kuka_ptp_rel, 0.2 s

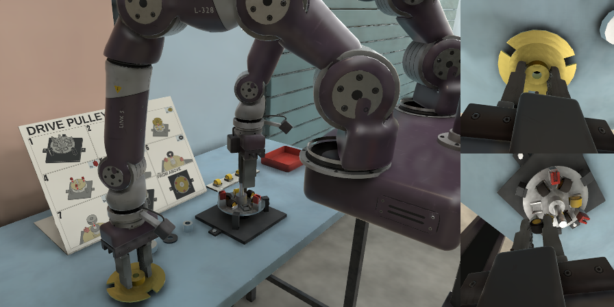R joints -40 33 30 93 0 23 -20, 356 63 964, 1 1 -100, 87 -50 0, 19. L joints 32 47 31 92 0 10 -31, 366 377 869, -1 -1 -100, 0 -100 0, 34. Torso joints 823. Base. Camera -162 676 1344, 64 -68 -36, -73 -68 0

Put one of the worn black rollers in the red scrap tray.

R: PTP_REL {A1 2.38, A2 -3.82, A3 -0.57, A4 2.57, A5 -0.02, A6 1.90, A7 -3.42}
R: GRIP(10.0)
L: PTP_REL {A1 -0.04, A2 -0.02, A3 -0.01, A4 0.01, A5 -0.05, A6 0.02, A7 0.09}
L: GRIP(0.4)
